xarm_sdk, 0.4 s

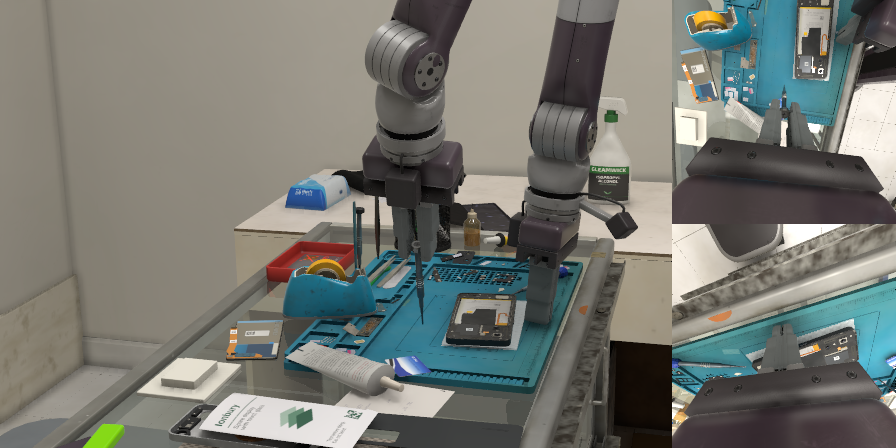R 326 129 20, 11 -1 -99, 12 99 0, 2. L 433 289 143, 6 -34 -94, -100 2 -7, 14. Base. Camera 121 1414 486, 33 -91 -26, -94 -33 -3
right.set_servo_cartesian([326.4, 128.8, 19.6, 179.9, 6.4, 172.9])
right.set_gripper_position(21)
left.set_servo_cartesian([433.1, 288.7, 142.9, -175.7, -19.9, -92.6])
left.set_gripper_position(124)
base.move(0.0, 0.0, 0.0)

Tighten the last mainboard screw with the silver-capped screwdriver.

right.set_servo_cartesian([327.0, 129.3, 30.0, 179.8, 6.5, 172.8])
right.set_gripper_position(54)
left.set_servo_cartesian([432.9, 288.7, 143.0, -175.7, -19.9, -92.6])
left.set_gripper_position(0)
